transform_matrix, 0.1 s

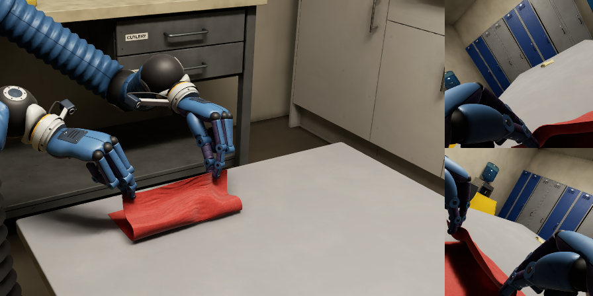R 643 -149 63, 52 13 -84, 83 -29 47, 0, tips 16 32 144, 15 43 143, 6 38 70, -9 36 57. L 762 -26 64, 33 -43 -84, -83 29 -47, 0, tips 16 -30 144, 15 -43 143, 6 -38 71, -9 -35 58. Camera 1002 -994 560, -21 89 -41, 97 24 3
right matrix: 0.186 0.831 0.525 0.643 0.947 -0.294 0.130 -0.149 0.262 0.473 -0.841 0.063; gripper: 0.000; thumb: 0.016 0.032 0.144; index: 0.015 0.043 0.143; middle: 0.006 0.038 0.070; ring: -0.009 0.036 0.057
left matrix: -0.445 -0.833 0.327 0.762 -0.857 0.291 -0.426 -0.026 0.260 -0.470 -0.844 0.064; gripper: 0.000; thumb: 0.016 -0.030 0.144; index: 0.015 -0.043 0.143; middle: 0.006 -0.038 0.071; ring: -0.009 -0.035 0.058

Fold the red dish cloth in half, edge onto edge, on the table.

right matrix: 0.147 0.745 0.650 0.634 0.961 -0.264 0.086 -0.142 0.236 0.612 -0.755 0.053; thumb: 0.017 0.063 0.139; index: 0.021 0.014 0.124; middle: 0.007 0.038 0.067; ring: -0.009 0.036 0.058
left matrix: -0.485 -0.747 0.454 0.754 -0.843 0.261 -0.470 -0.020 0.233 -0.611 -0.757 0.051; thumb: 0.017 -0.062 0.139; index: 0.022 -0.013 0.125; middle: 0.007 -0.038 0.068
